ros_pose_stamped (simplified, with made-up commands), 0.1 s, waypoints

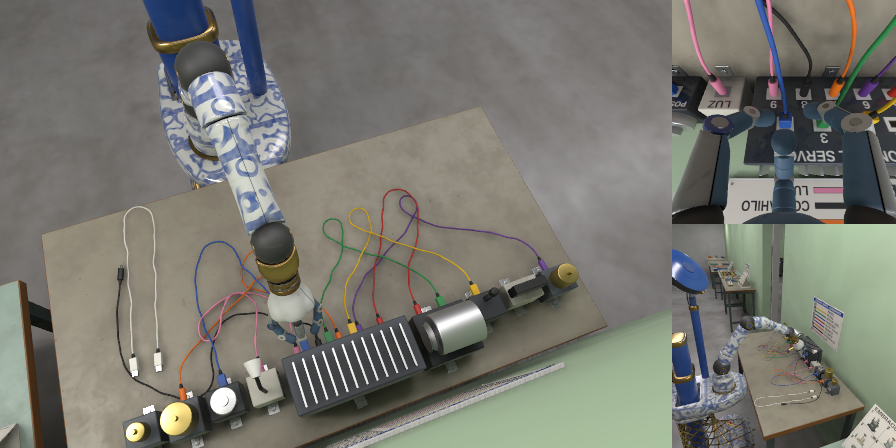R 687 45 106, 55 0 -84, 42 87 27, 34, tips 0 -20 142, 29 17 147, 18 -10 95. Base. Camera 862 32 1086, -37 15 -92, 34 94 2
pose: {position: {x: 0.6874, y: 0.0451, z: 0.1060}, orientation: {x: 0.246, y: 0.926, z: 0.074, w: 0.277}}
gripper: {position: 0.0339}
thumb: {thumb_x: 0.0000, thumb_y: -0.0203, thumb_z: 0.1415}
index: {index_x: 0.0293, index_y: 0.0170, index_z: 0.1465}
middle: {middle_x: 0.0180, middle_y: -0.0103, middle_z: 0.0951}
base: {forward: 0.0000, left: 0.0000, turn_left: 0.000}

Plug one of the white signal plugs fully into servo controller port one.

pose: {position: {x: 0.6710, y: 0.0449, z: 0.1217}, orientation: {x: 0.243, y: 0.927, z: 0.072, w: 0.277}}
gripper: {position: 0.0349}
thumb: {thumb_x: 0.0000, thumb_y: -0.0209, thumb_z: 0.1415}
index: {index_x: 0.0293, index_y: 0.0168, index_z: 0.1466}
middle: {middle_x: 0.0174, middle_y: -0.0102, middle_z: 0.0953}
